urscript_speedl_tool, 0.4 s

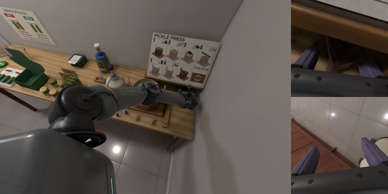R -145 953 -278, -64 77 -7, 76 64 11, 94. L 327 786 577, 11 46 88, 99 0 -12, 82. Base. Head 75 57. Camera 1611, 0 84 54, 100 0 0

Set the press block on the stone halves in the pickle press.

speedl(in_tool([0.000, 0.000, 0.000, 0.00, 0.00, 0.00]), a=5) # right
rq_move(0) # right
speedl(in_tool([-0.012, 0.000, 0.030, 0.00, -0.01, 0.00]), a=5) # left
rq_move(141) # left
set_base([0.000, 0.000, 0.000])
set_head([0.00, 0.00])
